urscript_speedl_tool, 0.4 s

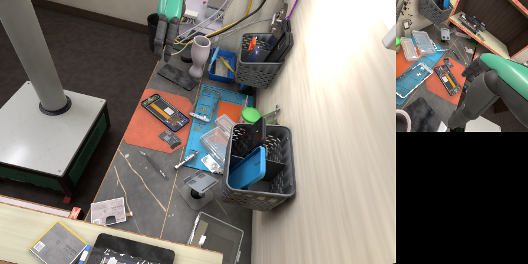R -14 440 672, 0 100 0, -17 0 -99, 111, tips 21 -8 153, 30 123 155, 6 124 155. Camera 617, 13 78 61, 99 -17 0

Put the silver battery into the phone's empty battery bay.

speedl(in_tool([-0.011, 0.172, 0.014, -0.01, -0.07, -0.51]), a=5)
rq_move(71)
set_thumb([0.001, 0.015, 0.001])
set_index([0.000, -0.014, 0.000])
set_middle([0.000, -0.009, 0.000])
